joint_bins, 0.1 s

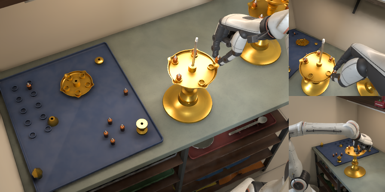R joints 43 -18 109 16 77 -60, 468 -162 236, 10 28 -95, 99 -15 6, 2, tips 22 49 177, 23 80 178, 9 64 89, -14 61 79, -31 59 72. Torso joints 283. Base. Camera -40 506 1182, 46 -34 -82, -60 -80 -1

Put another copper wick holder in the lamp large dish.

126 127 130 128 126 130 1 128 128 128 128 128 128 128 128 128 128 128 128 128 128 128 128 128 128 128
